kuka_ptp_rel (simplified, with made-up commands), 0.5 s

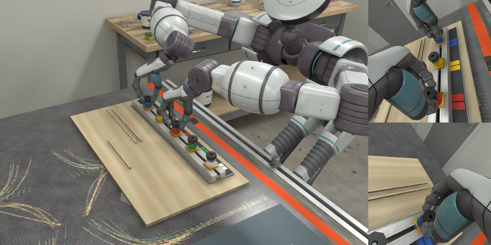R joints 146 47 -101 122 69 -106 119, 691 -203 94, 3 -1 -100, 65 -76 3, 23, tips 22 36 153, 34 77 154, 9 81 154. L joints 143 45 -99 113 101 -49 -1, 691 16 92, 2 -2 -100, -39 92 -3, 24, tips 21 -36 153, 33 -80 154, 9 -81 155. Torso joints 268. Base. Camera 1296 1041 806, -45 -73 -52, -85 52 1

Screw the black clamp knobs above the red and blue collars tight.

R: PTP_REL {A1 8.64, A2 -11.89, A3 -14.15, A4 -15.27, A5 28.46, A6 -5.08, A7 39.32}
R: GRIP(8.3)
L: PTP_REL {A1 -8.59, A2 -6.54, A3 9.42, A4 -14.50, A5 22.77, A6 -20.90, A7 -49.66}
L: GRIP(9.2)
